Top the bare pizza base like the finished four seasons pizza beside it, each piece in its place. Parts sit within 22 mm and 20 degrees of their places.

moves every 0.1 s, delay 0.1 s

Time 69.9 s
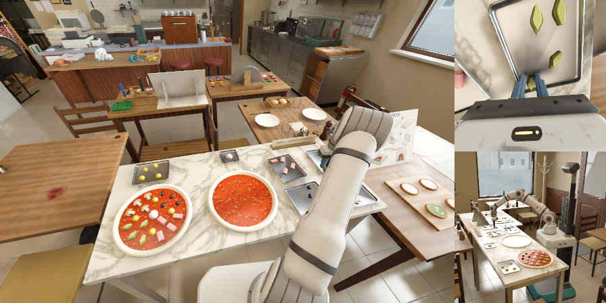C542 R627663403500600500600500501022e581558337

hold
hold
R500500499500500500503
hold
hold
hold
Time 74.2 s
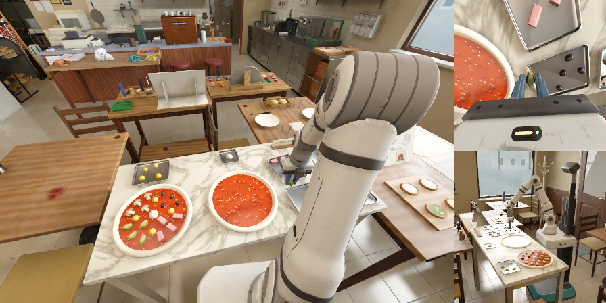C542 R564648364501600500600499500021e544520303

R445502468
R445503468
R445503469
R446504470
R450504472
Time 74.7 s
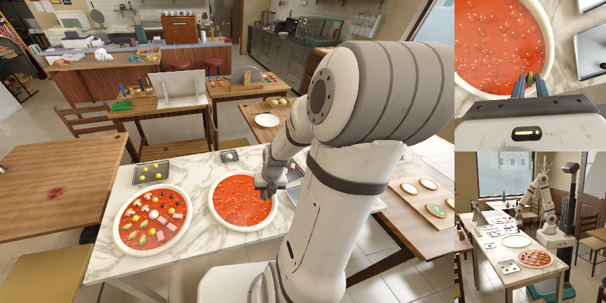C542 R534650347501600500600499500021e533516291

R456503475
R466502482
R476503488499501501500
R488505494498501501500
R496506499498500500500
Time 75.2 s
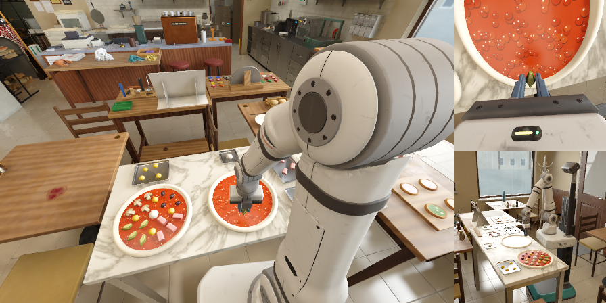C542 R516652336501600499600499500021e529516288

R499504501
hold
hold
hold
hold
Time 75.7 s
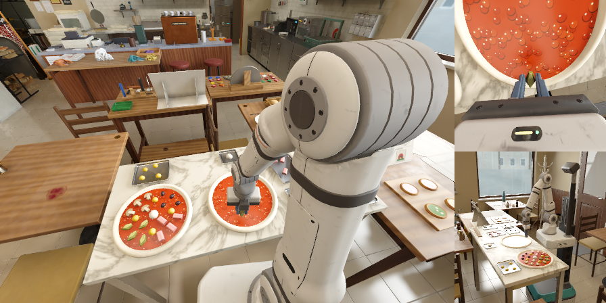C542 R515653336501600498600499500021e528516289

R501508498498500500500
R501517496496500499500
R501521497
R500519499498500499500
R500513499
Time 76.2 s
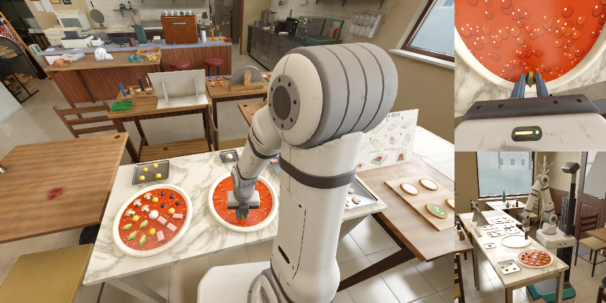C542 R515661335502600494600498500021e525519300

R500507500499500500507
R500503500
hold
hold
hold
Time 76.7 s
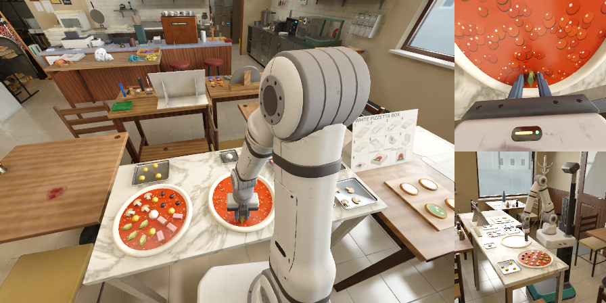C542 R515663335502600493600498500028e525520302

hold
R500492500501500500500
R502484501502500501500
R510485505503501501500
R520491512504503501510
R532493521504504501500
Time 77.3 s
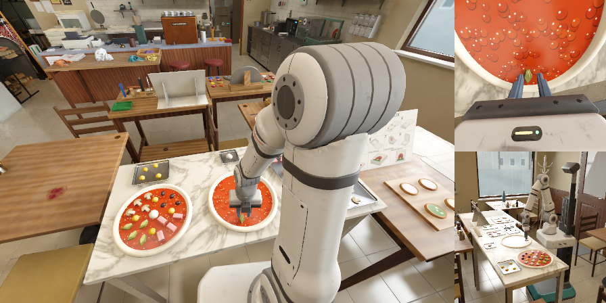C542 R520658338501600497600499498028e529518296

R542492526503505501500
R549492530502507500500
R553492534501507499500
R555493535500507499500
R556494535500507499500
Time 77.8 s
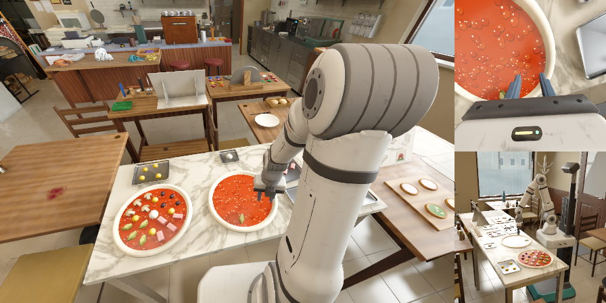C542 R546654354499600500599501486038e539519301

R556495535500507499500
R556496535500507499500
R556498535500507499500
R556499535500507499500
R555500535500507499500
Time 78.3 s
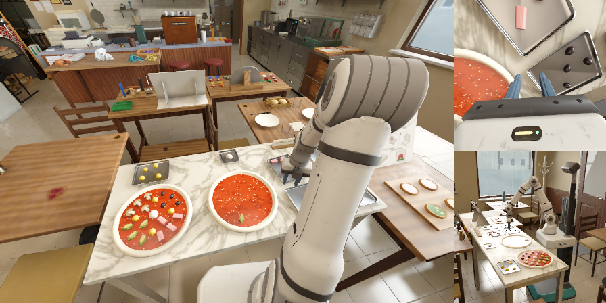C542 R576652372499600500596500473038e552526313

R555502535500507499500
R555503535500507499500
R555504535500507500500
R555505535501507500500
R556506535501507499500
